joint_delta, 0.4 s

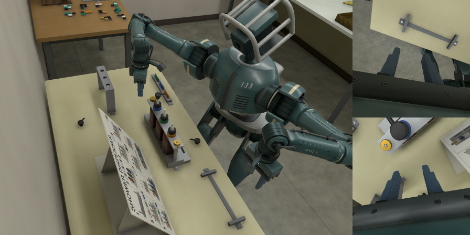R joints 130 67 -106 119 -66 101 -79, 354 -286 229, -1 1 -100, 75 66 0, 44. L joints 118 63 -96 109 109 -103 31, 400 290 231, 0 -1 -100, -30 -95 0, 44. Torso joints 293. Base. Camera 1009 407 995, -58 -43 -69, -67 74 9

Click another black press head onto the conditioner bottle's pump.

R453516450407420462698500 L500500500500500500500500 B500500500
